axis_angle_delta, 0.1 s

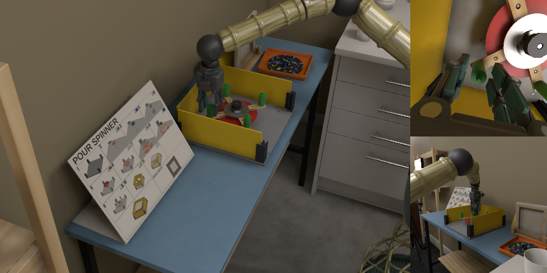R 873 -13 95, 0 0 -100, -100 2 0, 40. Base. Camera 331 1327 1173, 30 -71 -64, -92 -38 -1

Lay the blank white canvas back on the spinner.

position: 0.0 0.0 0.8
